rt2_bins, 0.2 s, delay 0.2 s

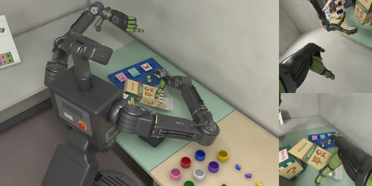R 423 -62 155, -28 55 -79, 79 60 13, 96, tips 15 -36 106, 21 130 107, 4 131 109, -13 131 105, -31 125 83. L 519 112 405, 80 -52 -31, 54 84 1, 66, tips 15 10 124, 15 -99 126, 6 -43 75, -10 -40 66, -21 -39 60. Base. Camera -682 -845 1396, 57 45 -69, 61 -79 -2

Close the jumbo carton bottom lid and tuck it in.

0 122 135 109 134 130 125 0 128 131 130 128 124 131 128 123 131 128 123 131 128 125 131 128 128 128 128 128 128 78 128 128 128 128 128 128 128 128 128 128 128 128 128 128 128 128 128 128
